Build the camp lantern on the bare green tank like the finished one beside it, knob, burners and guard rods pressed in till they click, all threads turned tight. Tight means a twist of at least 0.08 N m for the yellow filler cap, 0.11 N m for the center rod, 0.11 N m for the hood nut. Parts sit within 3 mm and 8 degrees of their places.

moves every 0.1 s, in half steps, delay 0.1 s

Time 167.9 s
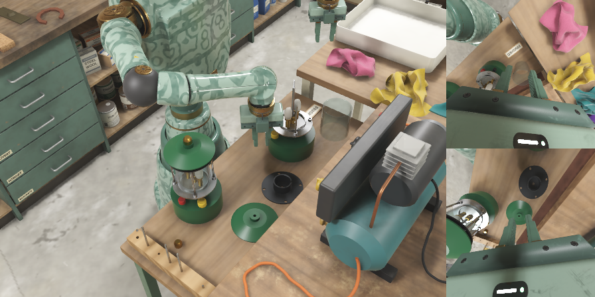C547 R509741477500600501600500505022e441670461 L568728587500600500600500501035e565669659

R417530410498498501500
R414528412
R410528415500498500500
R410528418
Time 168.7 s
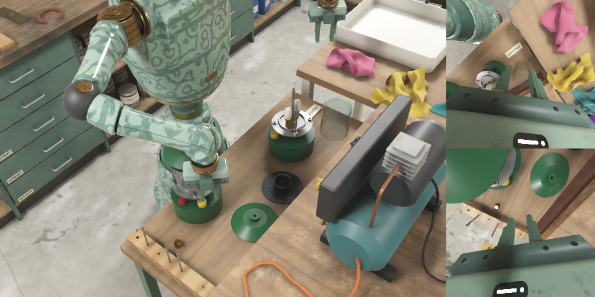C547 R472753441500600501600500508026e406674457 L568728587500600500600500501035e565669659

R402528426
R405530431497498500500
R422534444497498500500
R440538457
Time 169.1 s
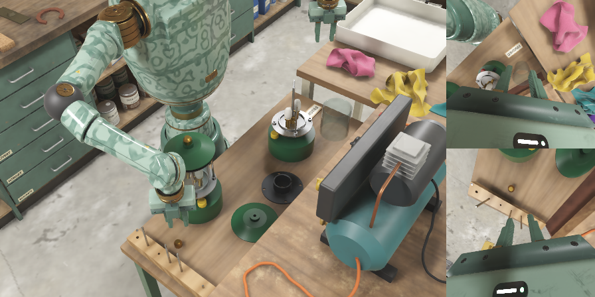C547 R450760424500600500600500510029e393678460 L568728587500600500600500501035e565669659

R467536477
R490532493
R500518500
hold
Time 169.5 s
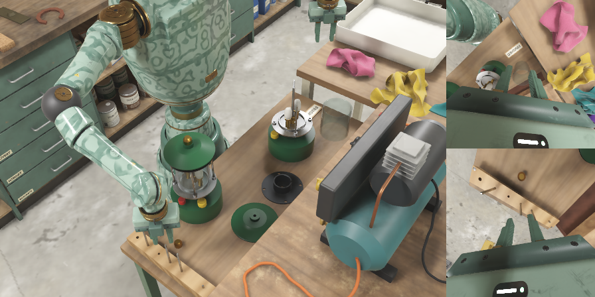C547 R444767420500600500599500510029e393680460 L568728587500600500600500501035e565669659

R501500502500500500500
hold
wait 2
R501520502
R501540504
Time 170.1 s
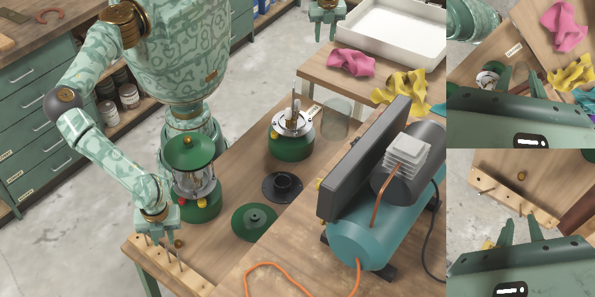C547 R444768420500600500599500510029e394680460 L568728587500600500600500501035e565669659

R500544503
R500536500
R501522502
hold
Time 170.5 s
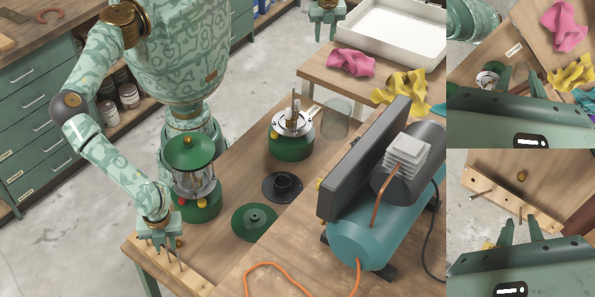C547 R444776421500600500599500510029e397683460 L568728587500600500600500501035e565669659

hold
R500498500500500500471
hold
hold
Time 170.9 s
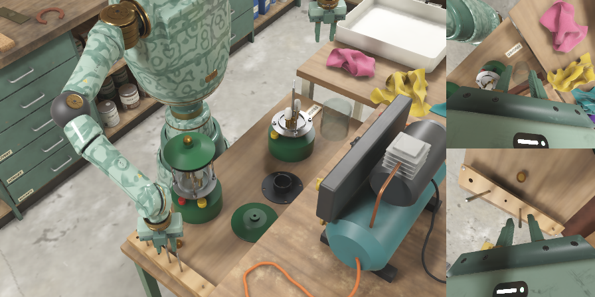C547 R444777421500600500599500510020e397684460 L568728587500600500600500501035e565669659

hold
R500498500
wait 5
R500498500
hold
hold
R500474500
R501444502
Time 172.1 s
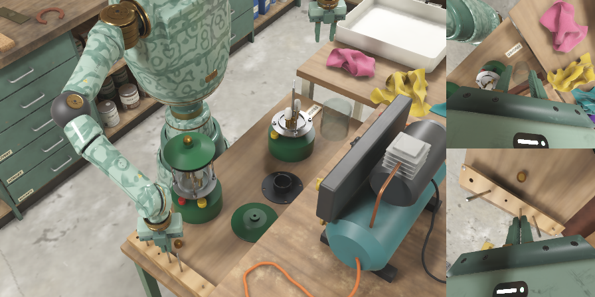C547 R444777421500600501599500510005e398684460 L568728587500600500600500501035e565669659

R504412505e469462506
R514392512e472456506
R536390528502506499500
R561406544501512502500
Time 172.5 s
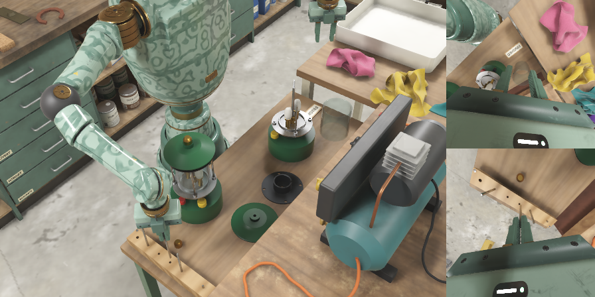C547 R446761422500600500599500510005e392677461 L568728587500600500600500501035e565669659

R583436560501520502500
R599462571501526502500
R602482578503528500500
R603488583502526499500
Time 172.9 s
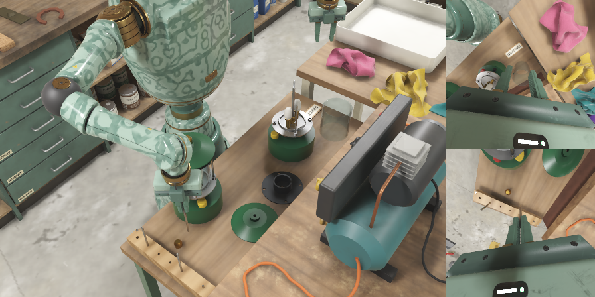C547 R462746433500600500600500497005e397672459 L568729587500600500600500501035e565669659

R598490586502524499500
R595488589500524500500
R590490595500526500500
R585490599500526500500
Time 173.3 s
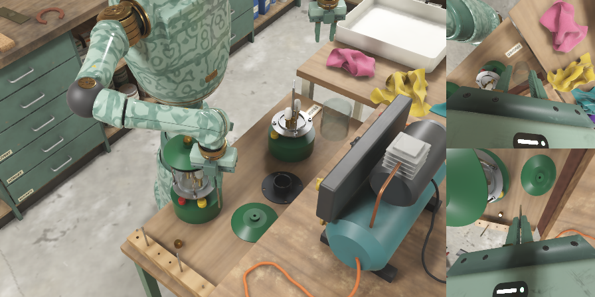C547 R483744451500600500598500478005e413672457 L568728587500600500600500501035e565669659

R578490604502526499500
R572488606502526499500
R566488611502526499500
R561488614500526500500
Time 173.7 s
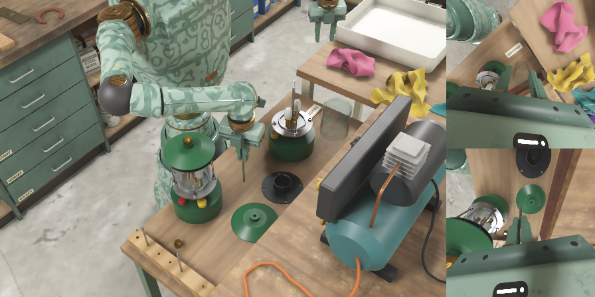C547 R500742472500600500592500460005e431672458 L568728587500600500600500501035e565669659

R557490618500526500500
R551490620500526500500
R542490621502526499500
R537488622502526499500
